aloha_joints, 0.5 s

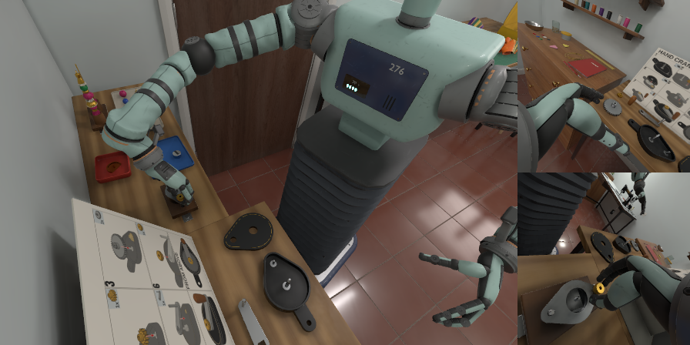R joints 65 47 -59 64 140 -92 -57, 531 -194 59, 0 1 -100, -27 96 1, 25, tips 13 21 104, 20 58 105, 6 58 105. L joints -51 83 19 144 1 -32 173, 340 322 154, 54 -71 -45, -72 -67 19, 81, tips 13 10 103, 18 -89 104, 3 -89 105. Torso joints 274. Base. Camera 682 184 601, -50 -42 -76, -71 70 8
[-0.892, 1.449, 0.338, 2.513, 0.018, -0.550, 3.016, 1.00, 0.013, 0.010, 0.103, 0.018, -0.089, 0.104, 0.003, -0.089, 0.105, 1.130, 0.825, -1.022, 1.123, 2.450, -1.609, -0.999, 0.30, 0.013, 0.021, 0.104, 0.020, 0.058, 0.105, 0.006, 0.058, 0.105, 0.274, 0.000, 0.000, 0.000]

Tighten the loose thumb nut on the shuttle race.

[-0.895, 1.446, 0.340, 2.515, 0.016, -0.550, 3.014, 1.00, 0.013, 0.010, 0.103, 0.018, -0.089, 0.104, 0.003, -0.089, 0.105, 1.259, 0.620, -1.065, 0.782, 2.637, -2.134, -1.281, 0.16, 0.013, 0.024, 0.105, 0.020, 0.050, 0.105, 0.006, 0.051, 0.105, 0.274, 0.000, 0.000, 0.000]
